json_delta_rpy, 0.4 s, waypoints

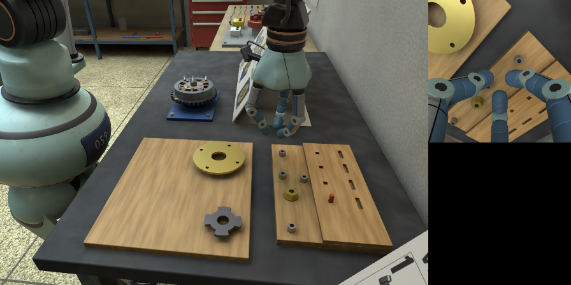R 495 -130 954, -1 1 -100, 98 20 -1, 16, tips 0 -16 147, 14 8 147, -14 8 146. Base. Camera 443 -610 1246, -11 82 -57, 99 11 -3

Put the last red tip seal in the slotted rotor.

{"arm": {"position": {"x": 82.2, "y": -100.4, "z": -23.1}, "rotation": {"roll": -0.7, "pitch": 0.1, "yaw": -11.2}, "thumb": {"thumb_x": 0.0, "thumb_y": -0.5, "thumb_z": 0.0}, "index": {"index_x": 0.1, "index_y": 0.0, "index_z": 0.0}, "middle": {"middle_x": -0.1, "middle_y": 0.1, "middle_z": 0.0}}, "base": {"forward": 0.1, "left": 0.0, "turn_left": 0.0}}
